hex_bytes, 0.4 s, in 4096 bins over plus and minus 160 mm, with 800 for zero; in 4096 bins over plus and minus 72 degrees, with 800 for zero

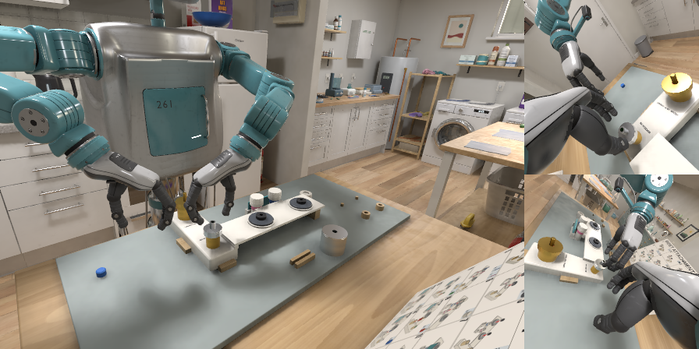R -206 294 452, 1 100 0, 100 -1 9, 54, tips 15 12 124, 23 82 125, 7 82 125. L -87 307 513, -3 100 -1, 84 3 54, 45, tips 16 -17 125, 24 -77 126, 6 -77 125. Base. Camera 436, 2 39 92, 100 -5 0

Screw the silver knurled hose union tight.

8008008008008008007417FD8168007F77F48008007F48007E88487F38007FE7D57D380282F8008017CE8008017CE801800800800
